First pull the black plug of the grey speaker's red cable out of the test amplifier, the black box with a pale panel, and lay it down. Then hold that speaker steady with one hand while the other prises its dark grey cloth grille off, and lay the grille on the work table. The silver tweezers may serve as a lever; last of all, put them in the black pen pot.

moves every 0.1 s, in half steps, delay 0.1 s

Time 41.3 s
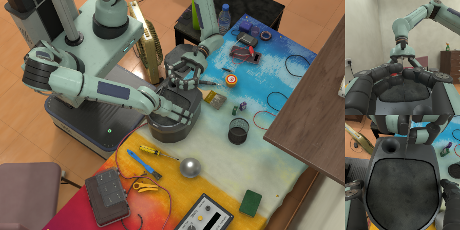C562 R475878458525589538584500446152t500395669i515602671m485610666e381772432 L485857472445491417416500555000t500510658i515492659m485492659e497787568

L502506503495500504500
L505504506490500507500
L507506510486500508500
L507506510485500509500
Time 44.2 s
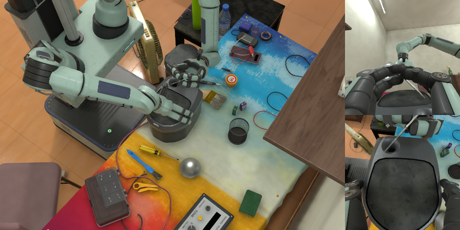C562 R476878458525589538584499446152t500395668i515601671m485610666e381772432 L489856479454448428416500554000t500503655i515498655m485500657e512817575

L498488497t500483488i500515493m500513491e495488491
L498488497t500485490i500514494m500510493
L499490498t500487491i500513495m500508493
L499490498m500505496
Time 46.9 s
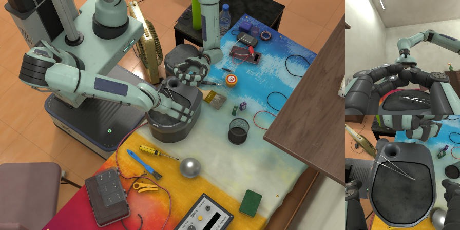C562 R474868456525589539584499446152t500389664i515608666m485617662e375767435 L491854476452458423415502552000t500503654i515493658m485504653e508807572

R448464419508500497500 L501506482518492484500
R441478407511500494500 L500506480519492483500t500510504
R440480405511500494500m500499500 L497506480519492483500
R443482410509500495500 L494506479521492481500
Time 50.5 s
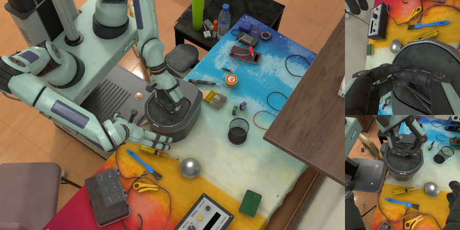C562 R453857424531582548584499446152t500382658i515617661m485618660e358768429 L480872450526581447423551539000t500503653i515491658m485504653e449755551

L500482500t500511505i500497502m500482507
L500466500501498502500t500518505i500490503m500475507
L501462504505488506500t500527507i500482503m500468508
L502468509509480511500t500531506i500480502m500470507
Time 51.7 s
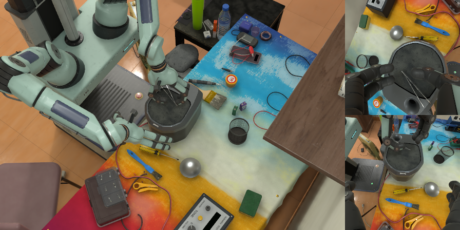C562 R453857424531582548584499446152t500382658i515617661m485618660e358768429 L481863457522594473403524505035t500530659i515473660m485472660e456757554

L500500513512470516500e527520486
L501500512512470516500e529520488
L503500513512470516500t500499500m500501500e526520488
L503500513511470517500i500501500e529522488
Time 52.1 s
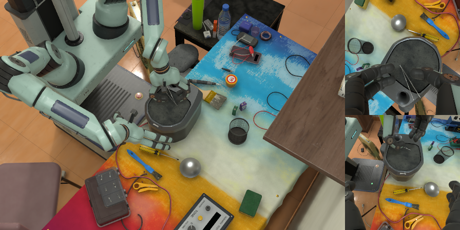C562 R453857424531582548584499446152t500382658i515617661m485618660e358768429 L481863460515598486402513485033t500528659i515473660m485473660e461761551

L503500513511470517500t500499500m500501500e545530493
L503502513511470517500m500501500e560542496
L504502512512472516500e564548498
L503500510511476514500e560548499
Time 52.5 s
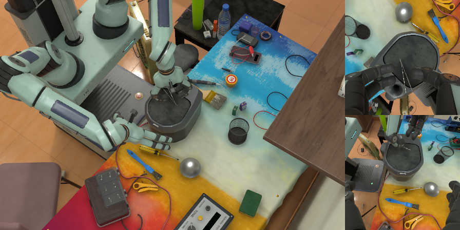C562 R453857424531582548584499446152t500382658i515617661m485618660e358768429 L481863463506600496407504465031t500528659i515474660m485474660e472768551

L502500509507482510500e546536500
L502502506505488506500e531526501
L501500502502494503500
hold
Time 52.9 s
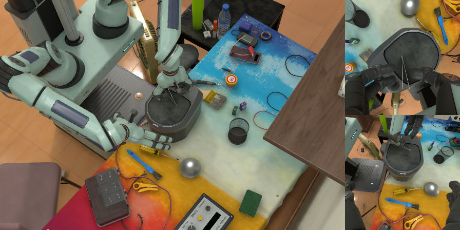C562 R453857424531582548584499446152t500382658i515617661m485618660e358768429 L481863464501600500410500456031t500528659i515474660m485474660e479774551

hold
L498516504501496502500t500499500i500502500m500502500e514512502
L496534508501492502500t500495500i500505500m500505500e524522504
L496546508500492500500e522522503
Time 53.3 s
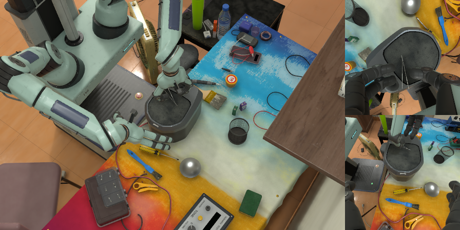C562 R453857424531582548584499446152t500382658i515617661m485618660e358768429 L481867465500600500412500453028t500526659i515476660m485476660e481776551

L496546505499494498500t500496500e514514499
L496538501t500495497i500505498m500504498e509510495
L500528500t500501500i500501500m500501500e506510495
L501514502t500500499i500502499m500501499e504506499
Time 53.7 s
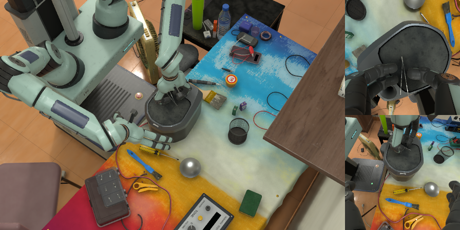C562 R453857424531582548584500446152t500382658i515617661m485618660e358768429 L480875465501600500413501451018t500521657i515481659m485480659e484779550

Lt500501501i500499501m500499501e501502502
L500500500
hold
Li500499500
hold
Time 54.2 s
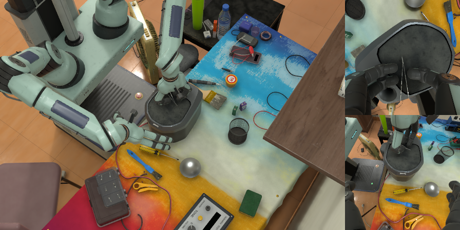C562 R453857424531582548584499446152t500382658i515617661m485618660e358768429 L480875465501600500413500451020t500522658i515480660m485480660e484779550

L500502500
L500506500
L500508500
L500500500
Lt500500501
hold
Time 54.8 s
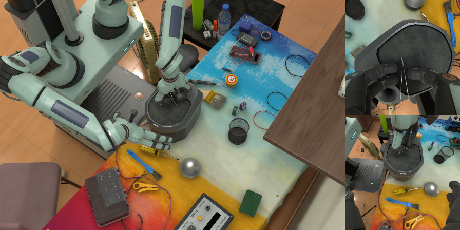C562 R453857424531582548584499446152t500382658i515617661m485618660e358768429 L480876465500600500413500451020t500522658i515479660m485480660e484780550

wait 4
L500502500
hold
Lt500501501
hold
hold
Lt500497500i500503500m500503500
Lt500495500i500505500m500505500
hold
L501502502i500505500m500505500
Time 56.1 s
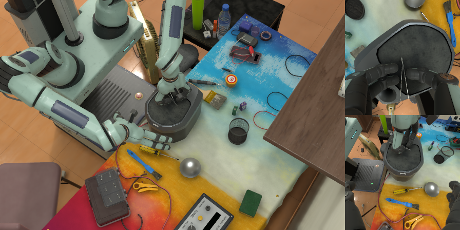C562 R453857424531582548584499446152t500382658i515617661m485618660e358768429 L480876465500600500413500451012t500518658i515483660m485483660e484780550

Lt500497500i500505500m500505500
Lm500505500
Lt500497500i500504500m500505500
Lt500497500i500504500m500505500
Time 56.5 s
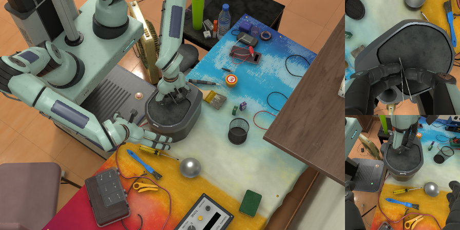C562 R453857424531582548584499446152t500382658i515617661m485618660e358768429 L480876465500600500413500451004t500515658i515488660m485489660e484780550

Lt500502500i500504500m500499500
Lt500499499i500501499m500501499
Lt500496498i500502498m500502498
Lt500493497i500503498m500505497
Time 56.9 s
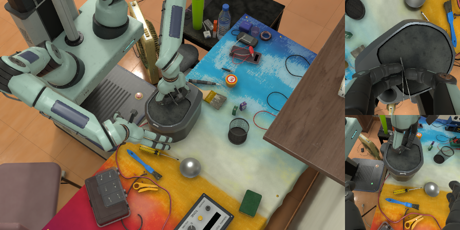C562 R453857424531582548584499446152t500382658i515617661m485618660e358768429 L480876465500600500413500451003t500515658i515490659m485489660e484780550

hold
Lt500495498i500504499m500505498
Li500505498
Lt500496498m500505499
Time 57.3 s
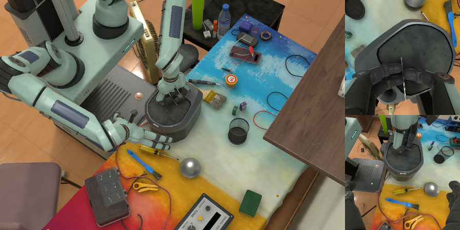C562 R453857424531582548584499446152t500382658i515617661m485618660e358768429 L480876465501600500413500451000t500511657i515491659m485492659e484780550

hold
Lt500493496i500506497m500507497
L500496500t500485491i500512494m500513493
L500492500t500478484i500518489m500519488
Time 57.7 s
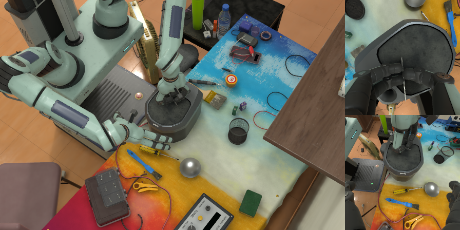C562 R453857424531582548584499446152t500382658i515617661m485618660e358768429 L480876465500600500413500451000t500511657i515492658m485493659e484780550

L500486500i500518489
L500482500498498501500t500477483i500519488m500520487
L503480500495496496500m500521487
L507480502491494492500
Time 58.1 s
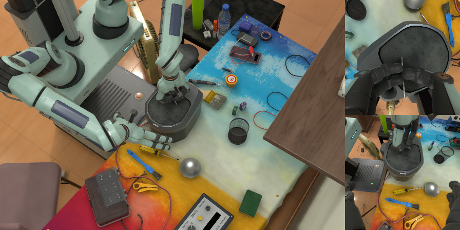C562 R453857424531582548584500446152t500382658i515617661m485618660e358768429 L481872465502600497414501449000t500510658i515492659m485492660e483778552

L508480501486492488500i500520487m500521486
L516480501483490485500
L518478501479488483500
R502500503 L520476500478486481500
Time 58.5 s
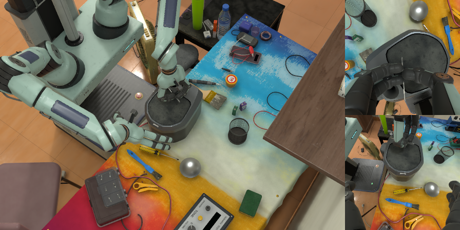C562 R453857424531582548584500446152t500382658i515617661m485618660e358768429 L484868465512598487418503443000t500510658i515492659m485492660e480771558

R509504515502500499500 L520474500478486481500
R520508533503500498500 L522476499477486480500
R534516554505500496500 L523478500476484478500
R546520573506500495500 L521478501476484478500
